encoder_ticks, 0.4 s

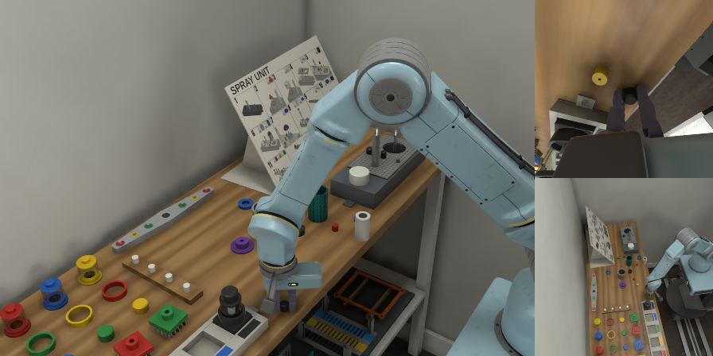R joints -27 40 -3 114 -4 30 65, 485 195 13, 1 -1 -100, -78 -62 0, 16. Torso joints 481. Base. Camera -19 835 807, 53 -66 -53, -79 -61 -4
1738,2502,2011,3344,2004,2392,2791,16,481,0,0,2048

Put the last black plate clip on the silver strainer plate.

1819,2432,2011,3380,1985,2427,2708,0,481,0,0,2048
